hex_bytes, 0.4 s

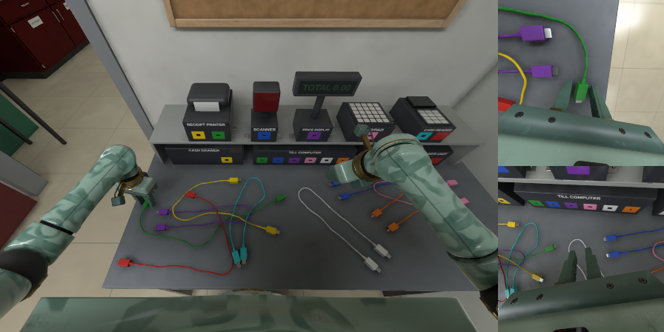R 247 461 317, -15 88 44, 95 0 32, 17. L -357 610 300, -2 99 -12, -98 0 21, 33. Base. Head 0 53. Camera 627, 0 80 60, 100 0 0

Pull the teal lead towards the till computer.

7CE38D94F71C5969F6D7F81F7F76A3800800800B2A800800800800800
